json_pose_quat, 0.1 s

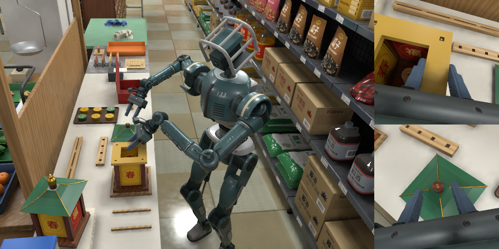R 329 -457 120, 65 16 -74, 24 -97 0, 52. L 519 -131 188, 61 -37 -70, -52 -86 0, 40. Base. Camera 1118 1023 1154, -53 -64 -55, -79 62 4
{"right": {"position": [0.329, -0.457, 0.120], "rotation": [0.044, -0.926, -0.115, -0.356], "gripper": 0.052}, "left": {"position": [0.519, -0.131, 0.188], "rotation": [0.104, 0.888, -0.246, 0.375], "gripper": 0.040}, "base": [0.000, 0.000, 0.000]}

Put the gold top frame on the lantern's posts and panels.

{"left": {"position": [0.519, -0.130, 0.187], "rotation": [0.103, 0.888, -0.247, 0.375], "gripper": 0.028}}
